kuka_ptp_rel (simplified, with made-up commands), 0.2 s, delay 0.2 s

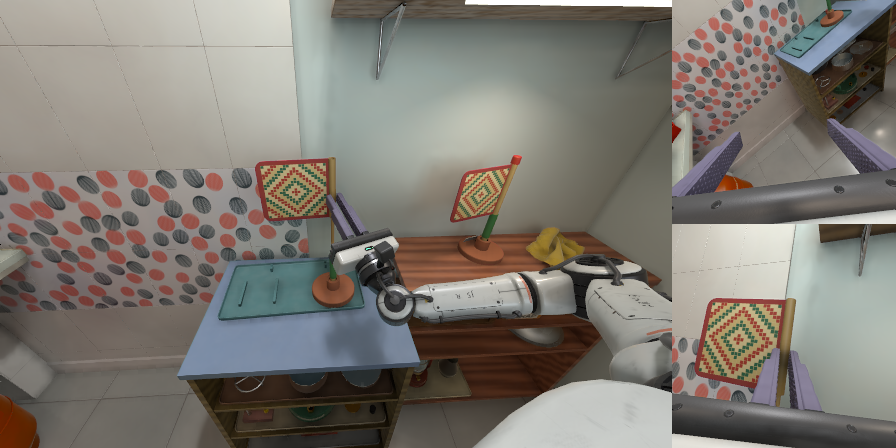R joints 38 65 -69 121 -59 -69 -68, 569 -315 972, 93 -11 35, -12 -99 0, 14. L joints -42 54 67 103 115 -83 101, 357 485 901, 62 -54 -57, -78 -54 -33, 128. Torso joints 241. Head -32 33. Camera 145 -48 1231, 71 -45 -54, -54 -84 0

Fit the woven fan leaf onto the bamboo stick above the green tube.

R: PTP_REL {A1 -2.38, A2 -1.48, A3 -1.88, A4 -6.78, A5 -8.36, A6 1.48, A7 9.10}
R: GRIP(0.3)
